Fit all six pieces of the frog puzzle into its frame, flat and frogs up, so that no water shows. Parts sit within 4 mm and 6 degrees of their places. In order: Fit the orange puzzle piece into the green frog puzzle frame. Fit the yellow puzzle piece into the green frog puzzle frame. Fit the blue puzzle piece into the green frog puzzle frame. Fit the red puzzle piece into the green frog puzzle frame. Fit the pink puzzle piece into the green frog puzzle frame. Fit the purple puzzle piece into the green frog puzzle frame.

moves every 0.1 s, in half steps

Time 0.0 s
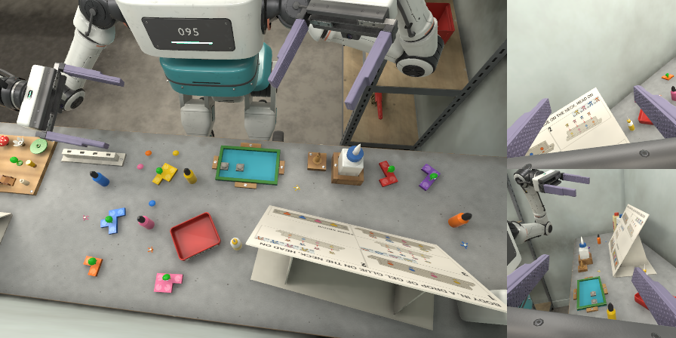C566 R416633344597516482478529407128e343684399 L513601327452527417421527555128e587646385

R500500500500500500460 L500500500500500500460
R497500499500500504460 L501508495504500500460
R494500497500502512460 L504520486511502503460
R489498493498504520500 L501534478518506503460
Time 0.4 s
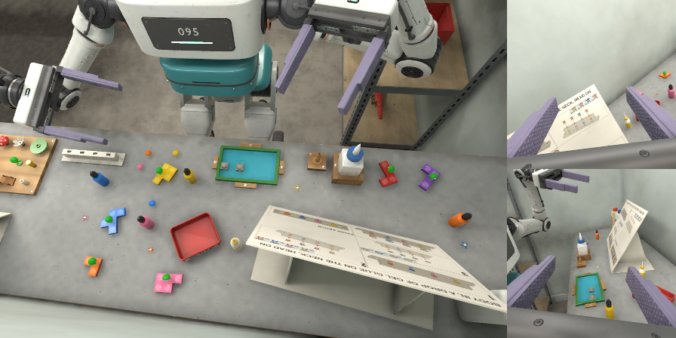C566 R416633344596520482477528407109e342681398 L514604326451530418421525557105e587647385

R485498490498504524460 L495544475523508503460
R482498489499506531462 L483548475526510501463
R480498489499508535500 L472548479530514499500
R477498488497506534500 L463540487529516497500e502468487
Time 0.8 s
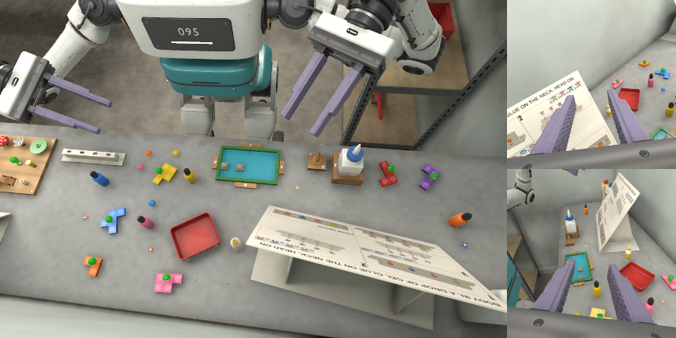C566 R412633341588541477467520408050e334668393 L510614320444545431426511567050e588645386

R477496488497506532500 L455530494527516494500e485468453
R480496489500506532500 L449526499525516491500e469474430
R478496490501506534500 L446524510523514484500
R478496490499506535500e490430478 L448530518523510480500
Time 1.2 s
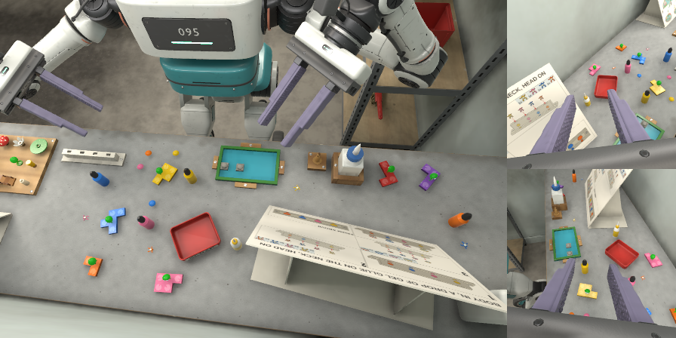C566 R407632338572565473459508409050e332654387 L498621321442564450436502577050e581639372

R478496490499506531500e486432492 L460540523521506481500
R482496492500506523500e491444496 L476546523518502483500
R485496495501504518500e495460496 L488542519511502487500
R491496496500502512500e498474497 L493530511507502492500
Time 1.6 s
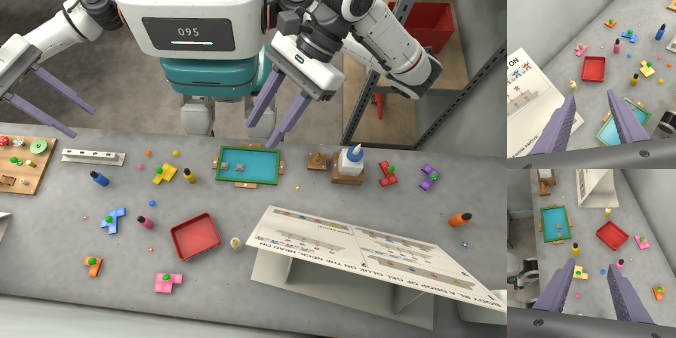C566 R403631337559575471455501411050e330641385 L493629325449575459438501578050e575636363

Re501490497 L499516505
R500500500
R501500502500500500500
R500500500
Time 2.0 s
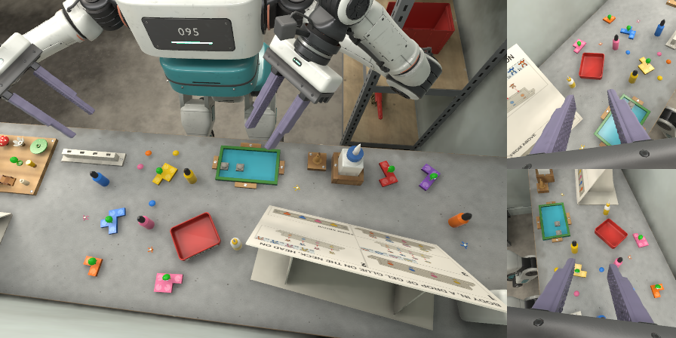C566 R402631337557577471454500411050e330640385 L493631326450577460438500579050e575636363

B499500503
B494500515
B486500532
R504498502 B478499548
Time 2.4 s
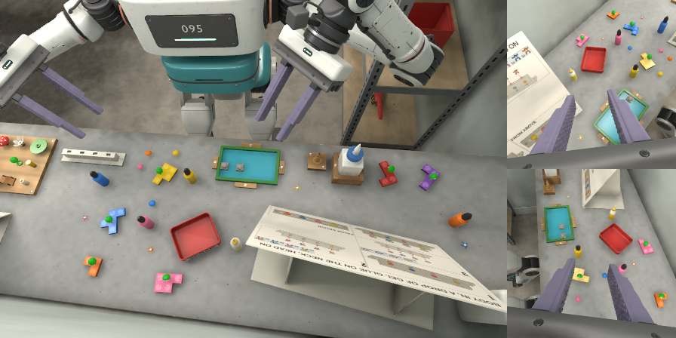C566 R409631337559577475461500408050e332640381 L500631332453577457433500574050e578636371

R504498502 L504498502500498500500 B474499558
B474498560
B476498555
B480499545
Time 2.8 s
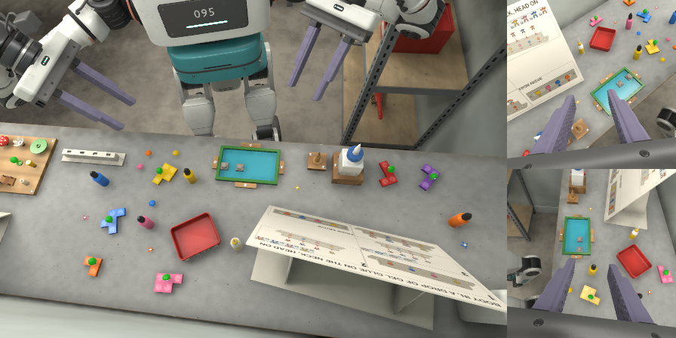C566 R425631341562577484476500403050e343640371 L516631351460577450421500562050e587636405

B487500529
L499502498 B496500511
R498502497 L496502498
hold
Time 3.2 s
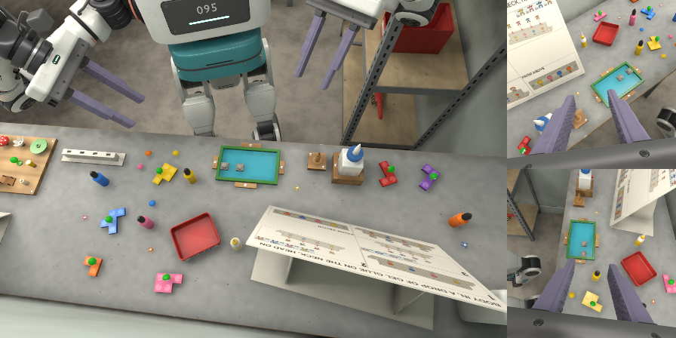C566 R430631342563577488481500402050e347640369 L520631357463577448418500558050e589636415

L500500500
hold
hold
R498502497 L497502499
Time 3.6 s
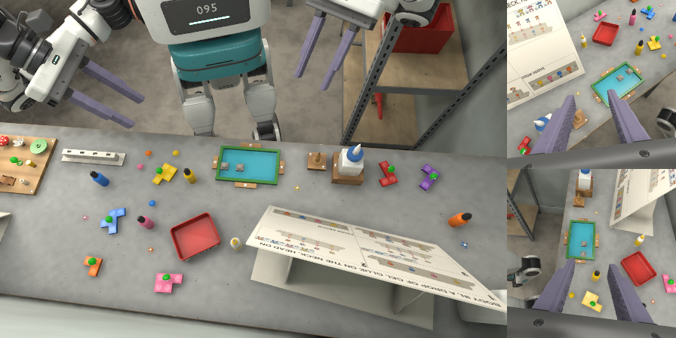C566 R430631342563577487481500402050e347640369 L520631357463577448418500558050e589636415

R492510486501502502500e486494512 L483508498502500499500
R481522472501506502500e476494523 L463514496502500496500e490486478
R470536455500508504500e480502521 L443522493503500494500e480478465
R462546441501510506500 L428530491505500493500e470480444
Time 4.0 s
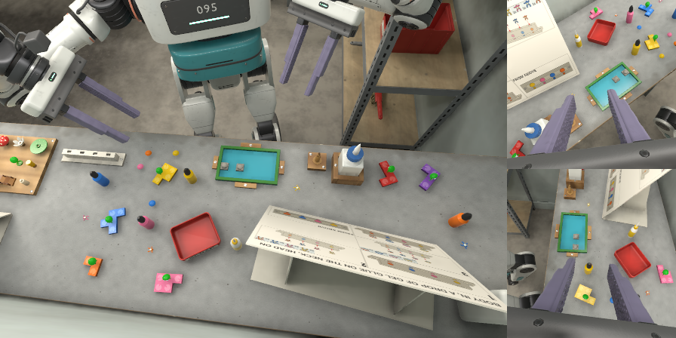C566 R425637335560578485476500403050e343640372 L510635356466579449418502558050e586633410

R459550433501512506500 L419536487508500493500
R455554429501514506500 L412538488508500493500
R454554427501514506500 L411538489505500493500e448472438
R454556427502514508500 L412538488505502493500e445470444
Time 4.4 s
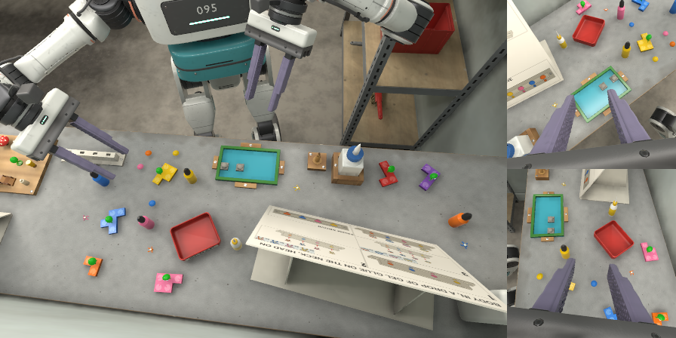C566 R416648321556581482468501405050e341643375 L493643353470583453418503558050e575629394

R452556428502514508500 L411538486504502495500
R454556427501514506500 L410540485505500497500
R454554427501514506500 L410540485505500497500
R455554429502514508500 L413540485505500497500
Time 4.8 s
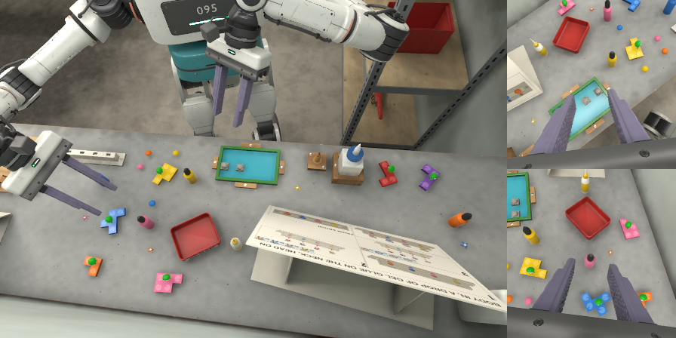C566 R405662303549584478457501410050e343646374 L471653349474587458419504558050e559626381

R455554429502514508500 L415542484504500500500
R454554427501514506500 L414544483504500500500
R455554426501516506500 L413544481
R455554429502514508500 L413544481503502501500
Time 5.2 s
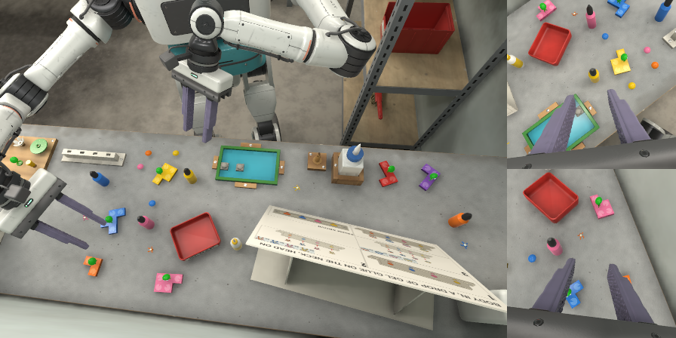C566 R394674287542587475448501415050e347647370 L451663345475589461419503558050e541628373

R459548436501512506500 L415544480503502501500
R465540444500512504500 L414546478503500501500
R475530457500510504500 L415548477503500501500
R483518471500506504500 L422548476504500502500
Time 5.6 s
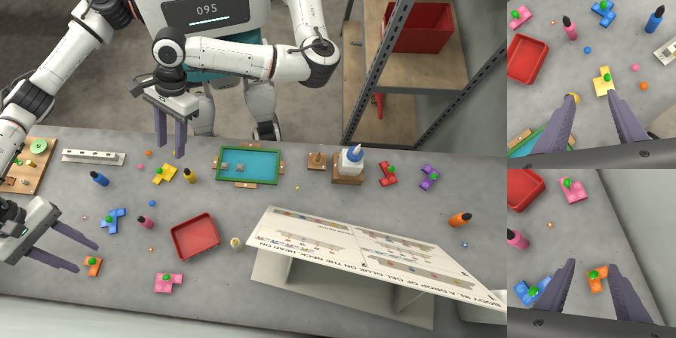C566 R388682277538589474442501418050e353647364 L435672341476590463419502558050e524631369

R492510486 L432548474
L444544475501502502500
R499498498 L459534480501502502500
L473524485
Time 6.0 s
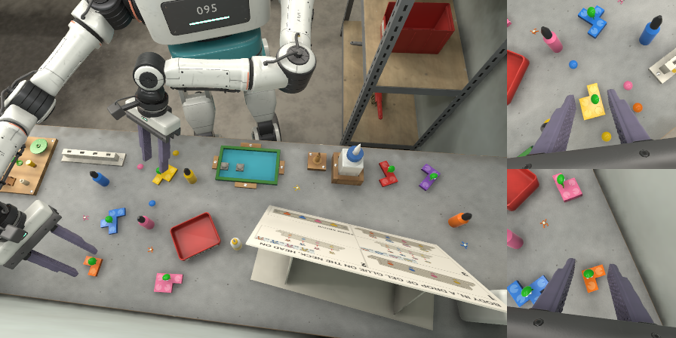C566 R386683275536589474441500419050e354646363 L421682336475590465419501559050e512635369

L486512492
hold
hold
hold
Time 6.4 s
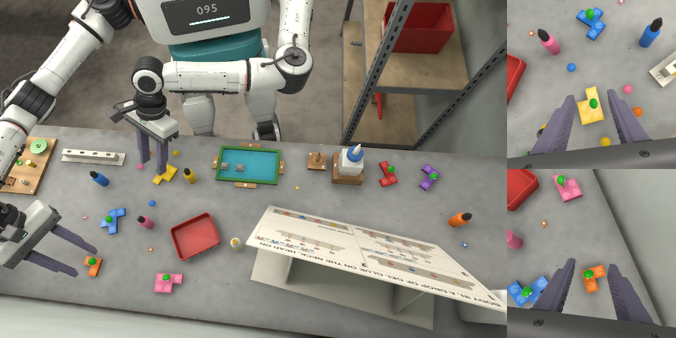C566 R387683275536589474441500419050e354646363 L420683335475590465419501559050e510635369

L500514500501500502500
L499530503501500502486
L501540502
L500542500
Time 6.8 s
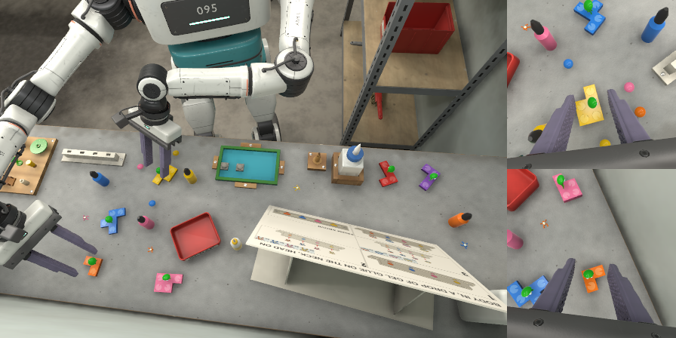C566 R387683275536589474441500419050e354646363 L420690335474590465419500559044e511638370

L500534500
L502522499
L500512500
hold
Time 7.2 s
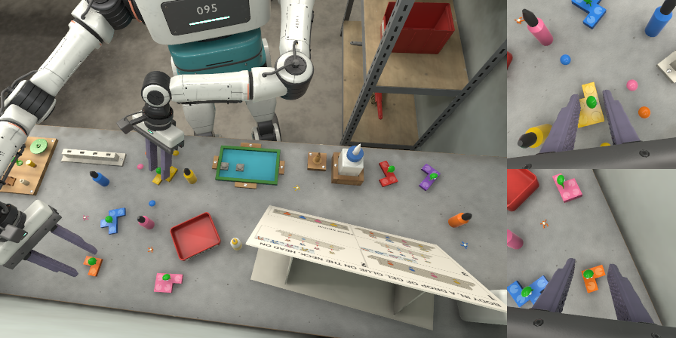C566 R387683275536589474441500419050e354646363 L420694335474590465419500559036e512641370

hold
hold
L500498500500500500464
hold
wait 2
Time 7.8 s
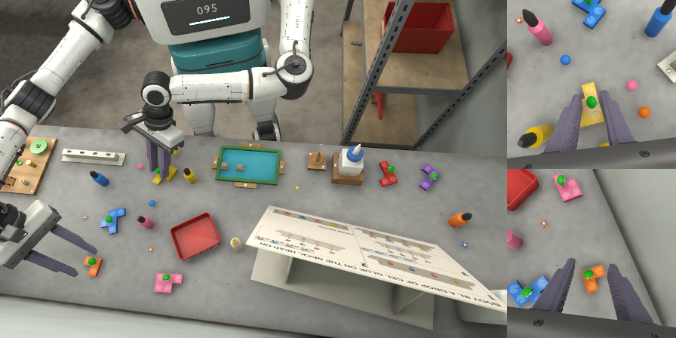C566 R387683275536589474441500419050e354646363 L420694335474590465419500559019e511641370

hold
hold
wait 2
L500482500
L502462503500502500500
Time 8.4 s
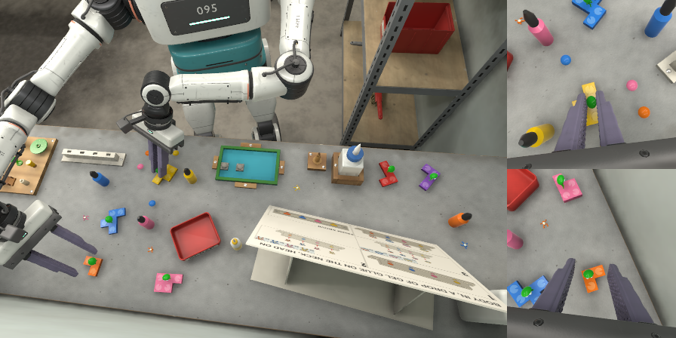C566 R387683275536589474441500419050e354646363 L420693335474590465419500559015e511640370

L511448515500512500500
L523444524501522502500
L537448532503530501500
L550454538503532501500
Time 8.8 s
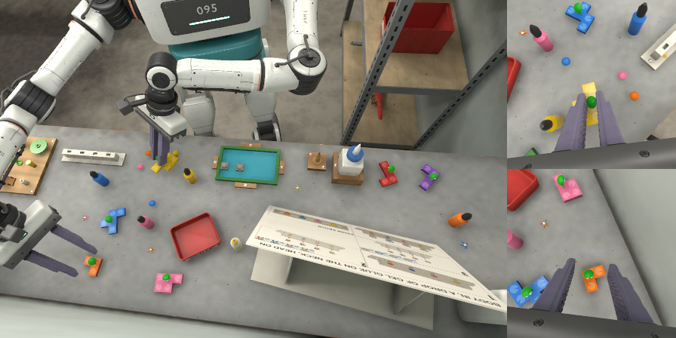C566 R387683275536589474441500419050e354646363 L425681340468590470429499571015e519636369

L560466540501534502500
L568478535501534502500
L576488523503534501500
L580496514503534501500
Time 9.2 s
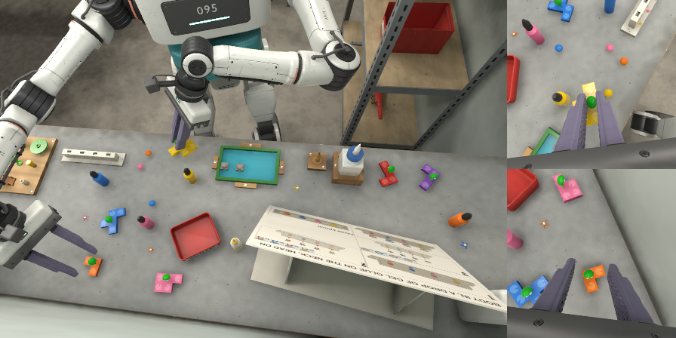C566 R387683275536589474441500419050e354646363 L437675347461589477447498585015e538637372

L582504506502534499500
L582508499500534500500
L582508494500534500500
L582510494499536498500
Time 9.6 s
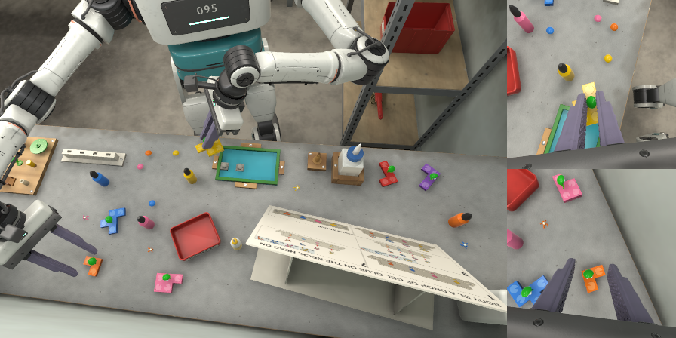C566 R387683275536589474441500419050e354646363 L456676348456589489471498596015e555641379

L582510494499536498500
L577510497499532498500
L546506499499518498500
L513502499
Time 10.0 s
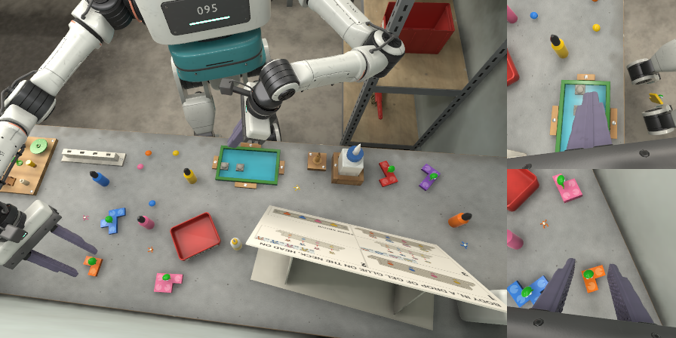C566 R387683275536589474441500419050e354646363 L473678347455589499494499600000e564644385

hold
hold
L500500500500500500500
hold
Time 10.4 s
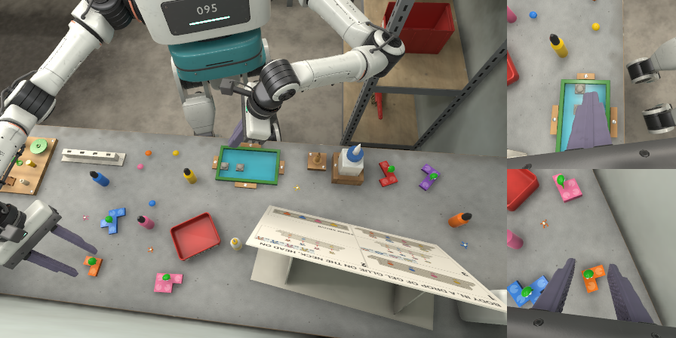C566 R387683275536589474441500419050e354646363 L473678347455589499495499600000e564644385

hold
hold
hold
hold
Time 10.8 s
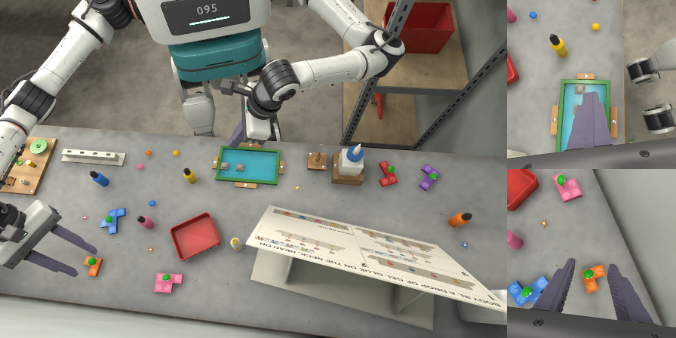C566 R387683275536589474441500419050e354646363 L473678347455589499495499600000e564644385

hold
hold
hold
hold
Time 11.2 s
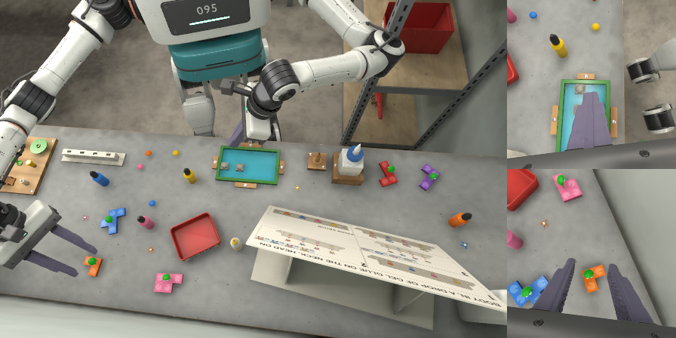C566 R387683275536589474441500419050e354646363 L473678347455589499495499600000e564644385

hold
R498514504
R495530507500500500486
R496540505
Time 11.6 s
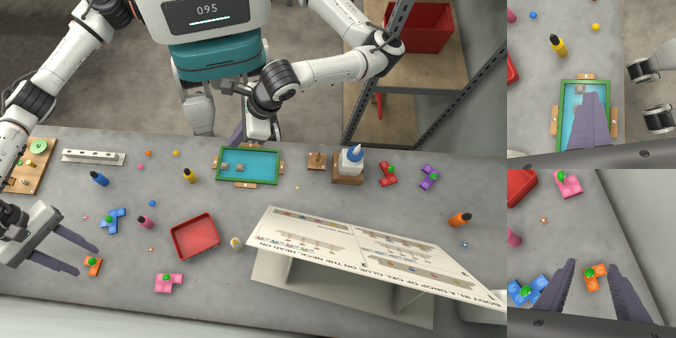C566 R386687275536589474441500419050e353648365 L473678347455589499495499600000e564644385

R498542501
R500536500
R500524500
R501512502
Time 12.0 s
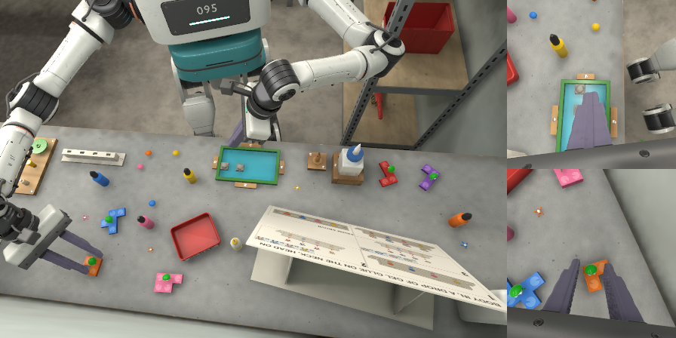C566 R386694275536589474441500419036e353651366 L473678347455589499495499600000e564644385

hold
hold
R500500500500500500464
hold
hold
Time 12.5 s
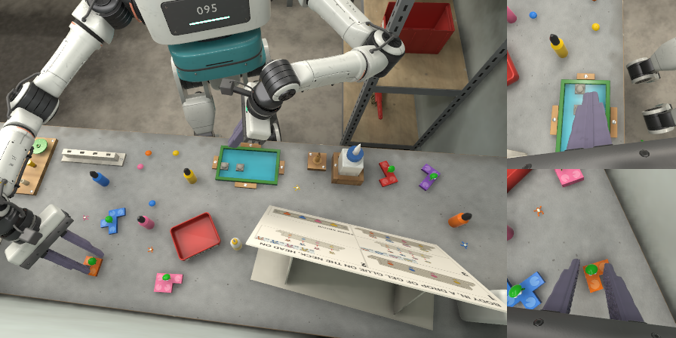C566 R386695276536589474441500419028e353651366 L473678347455589499495499600000e564644385

hold
hold
hold
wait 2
R500480500 L511504519501500495540
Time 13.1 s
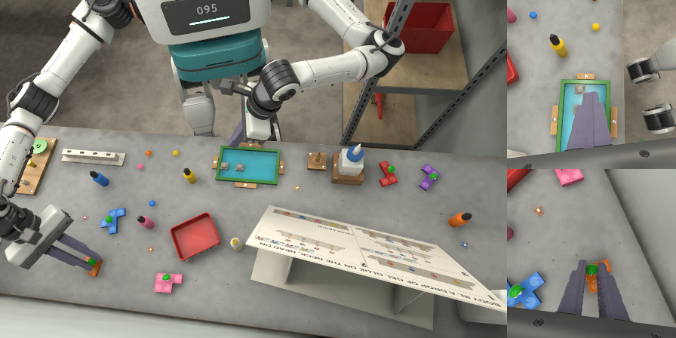C566 R386694276536589474441500419017e353651366 L473678348456590499495499600000e564644385

R504458500500502500500 L524508542504500486540
R518440503499512498500 L538512561507498480540
R536434507501524497500 L546518575510496473540
R558438513500532496500 L553526585512496468540
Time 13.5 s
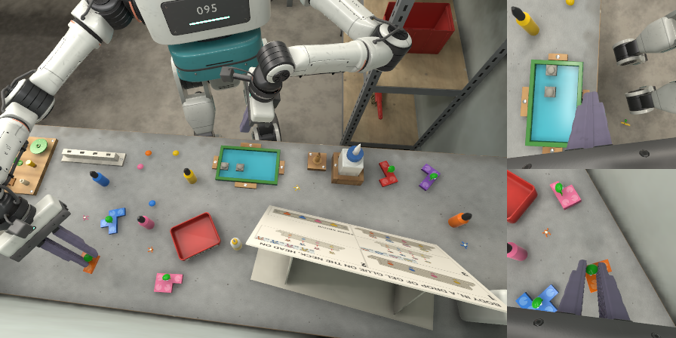C566 R392681277534589469431501427017e352648366 L482681362472596503493494600000e567641387

R577450518500534496500 L560534588510496465540
R587464519500534496500 L561544582509494463540
R593472521501536495500 L562552575507492464540
R595480524501536495500 L561562566505488465525e510484506
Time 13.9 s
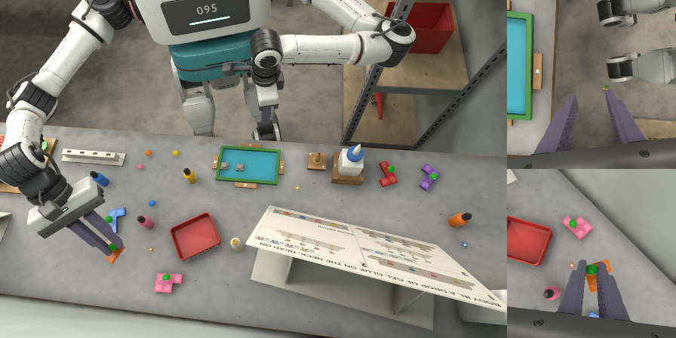C566 R409674281528588461416502445017e354648364 L494690378495600507487492599044e569640389

R594488527501536497500e542508473 L562572556502486467500e505488504
R592498532502536496500e550512471 L560580544498486469500e501510502
R590506536503534498500e556512470 L556586533496484472500e499512503
R586512541502534499500 L551588524494482478500e503518505
